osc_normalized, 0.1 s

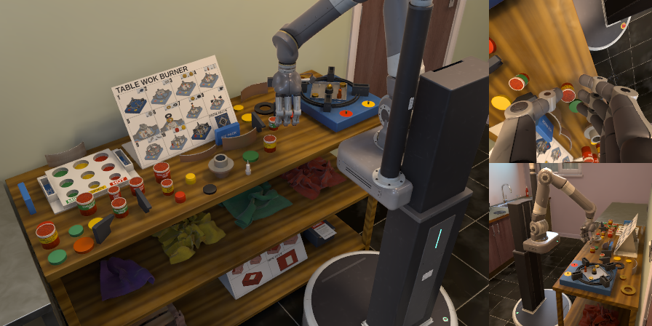R 415 183 132, -6 8 -99, -90 42 9, 27, tips 0 -26 176, 30 24 178, 0 24 178, -30 24 178. Base. Camera -755 1002 1010, 70 -39 -60, -51 -86 -4

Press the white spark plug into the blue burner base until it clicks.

[-0.042, 0.145, -0.021, -0.012, 0.002, 0.077, 0.65, 0.000, 0.000, 0.000, 0.000, 0.000, 0.000, 0.000, 0.000, 0.000, 0.000, 0.000, 0.000, 0.000, 0.000, 0.000]
